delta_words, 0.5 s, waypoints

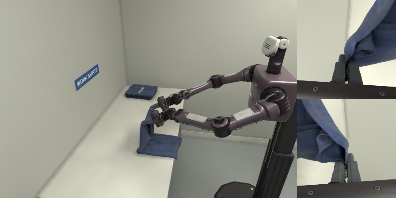R -3 822 1411, -88 42 21, -41 -91 10, 3. L -56 821 1206, -88 42 20, 41 91 -9, 4. Base. Camera 1909, -2 47 88, 100 4 0

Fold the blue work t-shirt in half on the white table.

R left 19 up 2 away 5 tipleft 1 close 3 L left 19 up 2 away 5 tipleft 1 close 2 B500500500
